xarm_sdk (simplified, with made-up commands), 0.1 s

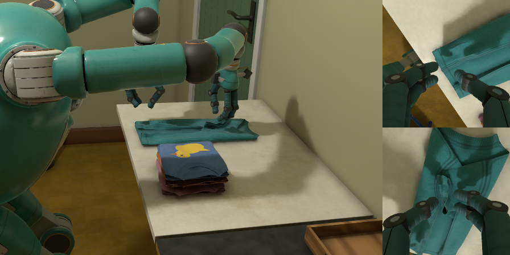R 571 37 841, -4 12 -99, 31 -94 -13, 23, tips 0 -21 145, 12 20 147, -12 20 147. L 356 81 864, 0 1 -100, 86 -52 -1, 24, tips 0 21 145, 12 -20 147, -12 -20 146. Base. Camera 135 -1285 1418, 24 88 -41, 97 -23 6
right.set_servo_cartesian([570.7, 37.4, 840.9, -172.8, 0.1, 18.5])
right.set_gripper_position(158)
right.move_thumb(0.0, -20.8, 145.4)
right.move_index(11.5, 19.9, 146.6)
right.move_middle(-11.5, 19.6, 146.5)
left.set_servo_cartesian([355.8, 81.1, 863.7, -179.7, -0.6, 58.9])
left.set_gripper_position(160)
left.move_thumb(0.0, 20.8, 145.4)
left.move_index(11.5, -19.9, 146.6)
left.move_middle(-11.5, -20.1, 146.5)
base.move(0.0, 0.0, 0.0)

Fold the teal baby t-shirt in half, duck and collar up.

right.set_servo_cartesian([570.6, 37.6, 831.0, -171.7, 0.0, 21.0])
right.set_gripper_position(159)
right.move_thumb(0.0, -20.9, 145.4)
right.move_index(11.5, 20.0, 146.5)
right.move_middle(-11.5, 18.9, 146.4)
left.set_servo_cartesian([354.7, 84.5, 860.7, -179.7, -0.6, 64.9])
left.move_thumb(0.0, 20.0, 145.3)
left.move_index(11.5, -20.0, 146.5)
left.move_middle(-11.5, -19.4, 146.4)
base.move(-0.1, 0.1, 0.0)
